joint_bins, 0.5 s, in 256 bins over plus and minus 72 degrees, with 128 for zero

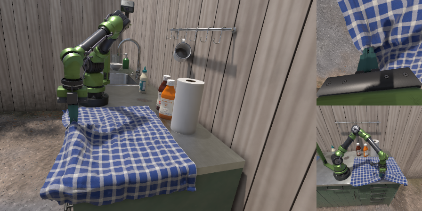R joints 24 43 -61 106 25 69 -64, 146 -384 72, 0 0 -100, 85 53 0, 2. Camera 561 -962 385, -17 93 -32, 97 22 11

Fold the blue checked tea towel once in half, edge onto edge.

126 126 127 128 125 130 129 9
